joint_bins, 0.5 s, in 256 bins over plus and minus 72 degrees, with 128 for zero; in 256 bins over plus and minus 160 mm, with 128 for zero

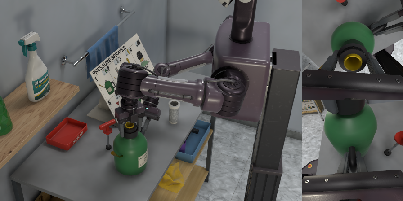R joints 9 41 -32 98 -54 -7 -159, 424 -77 889, 18 72 -67, 97 -23 1, 16. L joints 99 10 -119 94 -62 7 -58, 443 16 972, -1 0 -100, -78 -63 0, 65. Torso joints 849. Base. Camera 77 1443 2220, 16 -79 -60, -98 -20 1

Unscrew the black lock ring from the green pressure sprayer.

128 128 128 128 128 128 128 0 122 130 136 127 120 122 181 128 129 128 128 128
